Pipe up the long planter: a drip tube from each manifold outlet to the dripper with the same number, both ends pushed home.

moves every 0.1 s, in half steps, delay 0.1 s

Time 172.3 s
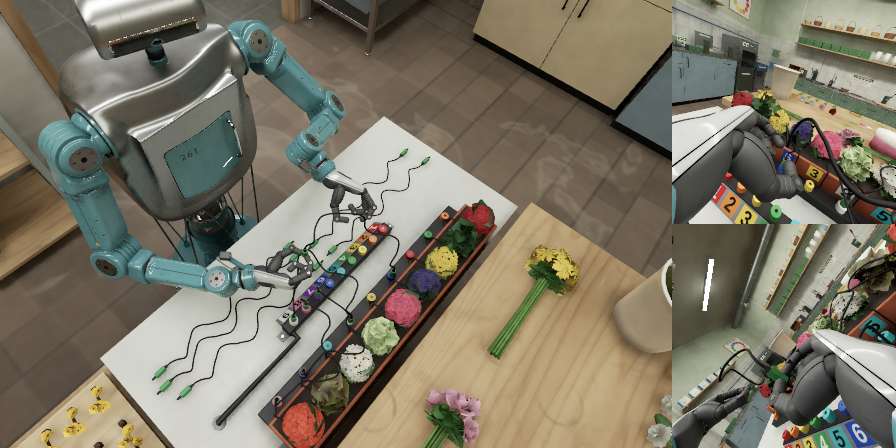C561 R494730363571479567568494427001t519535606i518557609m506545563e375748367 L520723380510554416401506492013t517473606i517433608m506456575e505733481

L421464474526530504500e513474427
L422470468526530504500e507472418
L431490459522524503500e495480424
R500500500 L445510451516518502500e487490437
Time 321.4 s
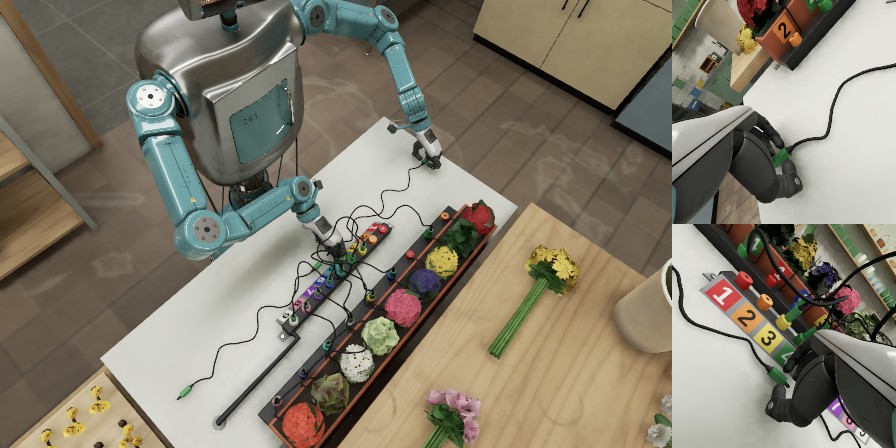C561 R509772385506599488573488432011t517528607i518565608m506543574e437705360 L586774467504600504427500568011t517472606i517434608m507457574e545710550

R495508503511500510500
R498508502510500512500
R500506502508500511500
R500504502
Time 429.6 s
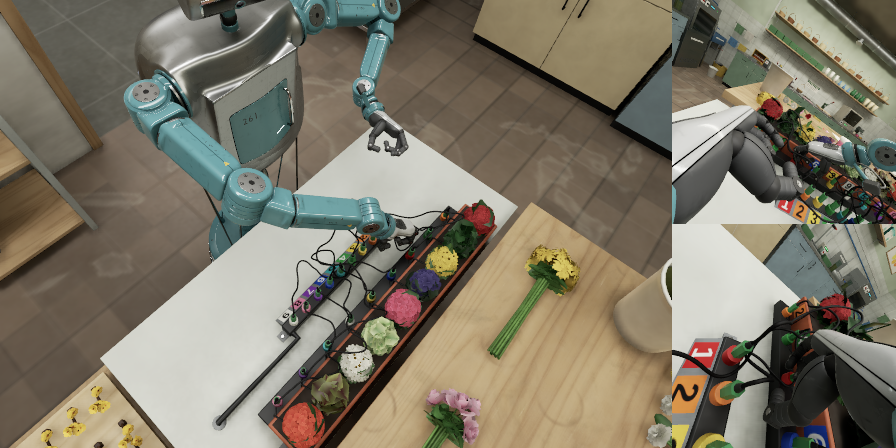C561 R554759383504599487594500533021t517522606i517573607m506544573e463687373 L545729438475520405403500525016t518475606i517431607m506456574e545701556

R495464503e496468489
R491446503e490452484
R484432502504504501500 L500498500
R474420498508512501500
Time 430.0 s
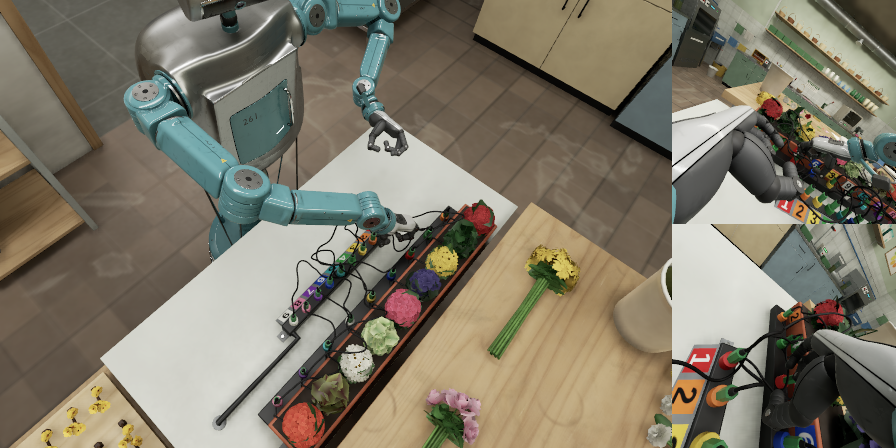C561 R553752384504599487594500533022t517521606i517573607m506543574e462681371 L545729438475520405403500526016t518475606i517431607m506456574e545701556

R465410493512518504500
R459408490514520504500e456436471
R457414489514520504500e455440475
R465432493512516504500e462454482
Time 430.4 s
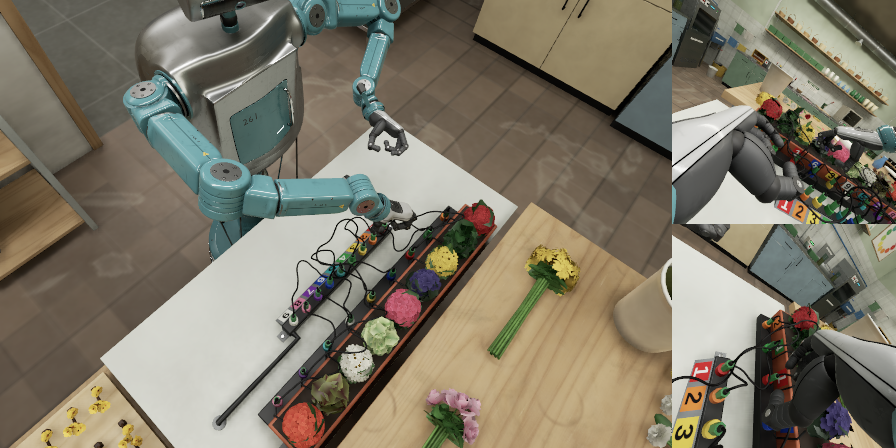C561 R546734383502600494597500522022t517521606i517573607m506543574e454667365 L545729438475520405403500526016t518475606i517431607m506456574e545701556

R477452494508512503500e473468490
R488474496e486482496
R496490499502502500500
hold
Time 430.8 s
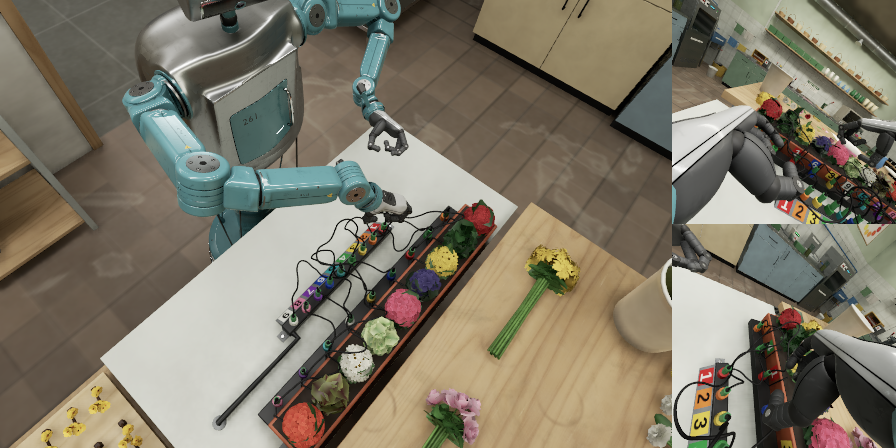C561 R540722381500600499599500513022t517521606i517573607m506543574e448660362 L545729438475520405403500526016t518475606i517431607m506456574e545701556

hold
hold
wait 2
R500502500
hold
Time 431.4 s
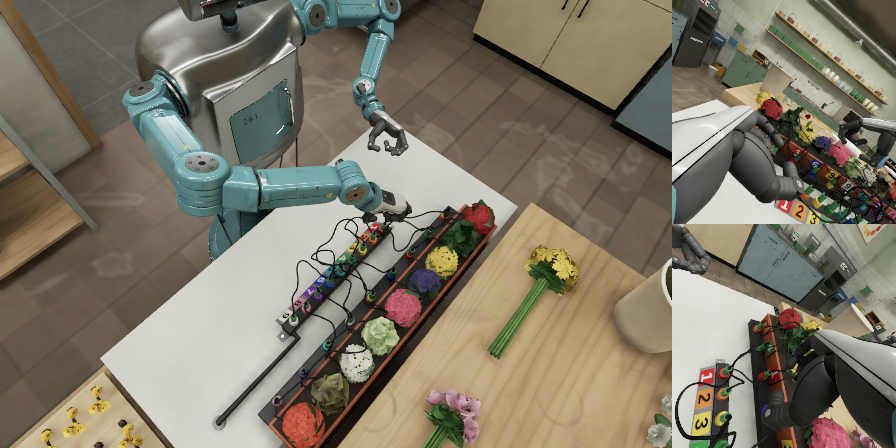C561 R540722382500600500599500513022t517521606i517573607m506543574e447660362 L545729438475520405403500526016t518475606i517431607m506456574e545701556

hold
hold
R484496502502504500500
R464490500504510499500
R439484499509516497500
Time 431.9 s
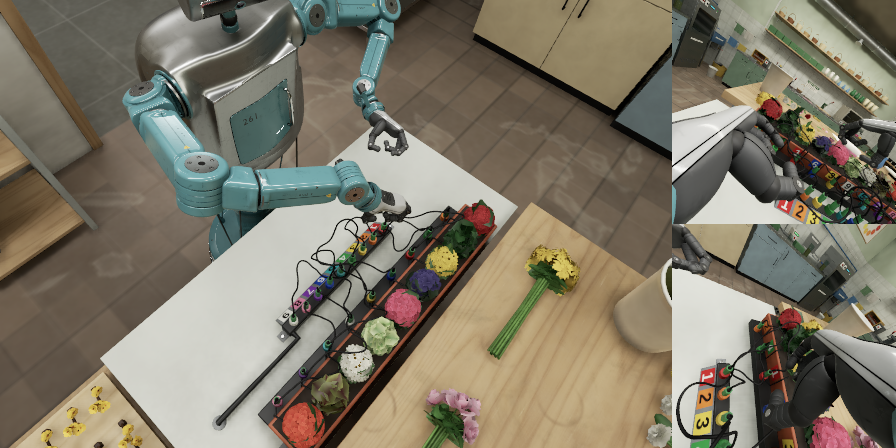C561 R539722382500600500599500512022t517521606i517573607m506543574e446659361 L545729438475520405403500526016t518475606i517431607m506456574e545701556

R421480498512522498500
R408480494514526498500e411466474
R403484489514528498500
R399488484514528498500
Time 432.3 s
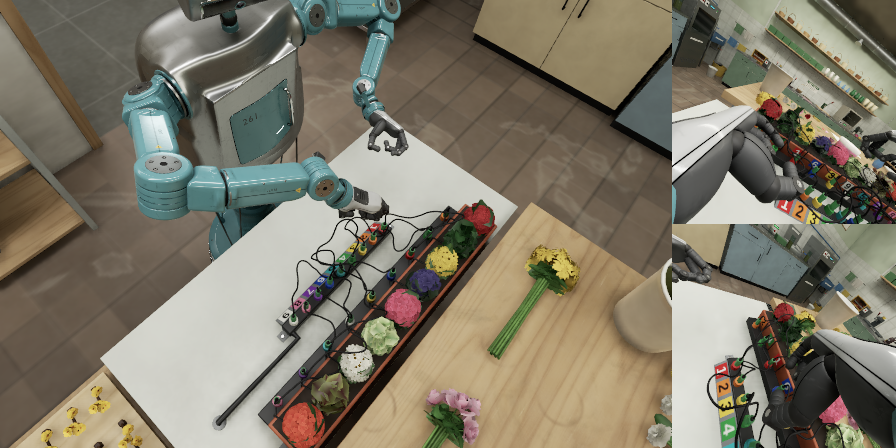C561 R523719381503600508600498497022t517521606i517573607m506543574e431653356 L545729438475520405403500526016t518475606i517431607m506456574e545701556

R398494480514528498500
R401498475514528498500
R402502469514530498500e386524494
R402506465514528498500e380534502
